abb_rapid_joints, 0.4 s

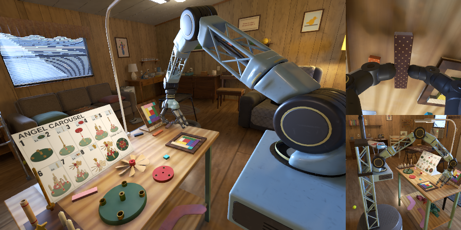R joints 17 51 -10 82 19 54 130, 770 -259 58, -4 16 -99, -97 -25 0, 17, tips 0 -24 158, 30 114 166, 0 17 160, -30 109 169. Torso joints 470. Base. Camera 91 484 493, 62 -71 -35, -77 -64 -7
MoveAbsJ [16.6,51.1,-9.9,82.2,19.0,54.4,130.1], vmax, fine, tool0;
g_MoveTo 17.0;
Set_thumb [0.0,-23.5,157.8];
Set_index [30.3,113.5,166.4];
Set_middle [0.0,16.8,160.0];
Set_ring [-30.3,109.3,168.8];
Set_torso [470.3];
Set_base [0.0,0.0,0.0];

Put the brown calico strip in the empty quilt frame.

MoveAbsJ [16.7,42.8,-8.2,90.6,11.9,50.7,114.0], vmax, fine, tool0;
g_MoveTo 2.2;
Set_thumb [0.0,-21.4,156.8];
Set_index [30.3,109.0,168.9];
Set_middle [0.0,13.4,158.7];
Set_ring [-30.3,105.0,171.0];
